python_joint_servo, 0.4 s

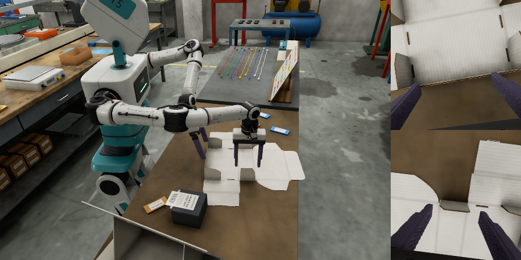R joints 92 16 -104 51 -80 81 -56, 609 -161 906, 0 0 -100, -100 1 0, 84. L joints 105 2 -118 104 -97 63 -76, 410 -28 884, 27 0 -96, -1 -100 -1, 128. Torso joints 379. Base. Camera 539 -1128 1700, -13 83 -54, 99 12 -5
right.servo_j([1.603, 0.281, -1.821, 0.887, -1.395, 1.406, -0.974])
right.gripper.move(0.084)
left.servo_j([1.841, 0.032, -2.055, 1.821, -1.696, 1.108, -1.334])
left.gripper.move(0.128)
torso.move(0.379)
base.move(0.000, 0.000, 0.000)

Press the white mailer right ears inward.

right.servo_j([1.556, 0.249, -1.825, 0.822, -1.406, 1.375, -1.021])
left.servo_j([1.817, 0.031, -2.071, 1.797, -1.707, 1.088, -1.350])
torso.move(0.378)
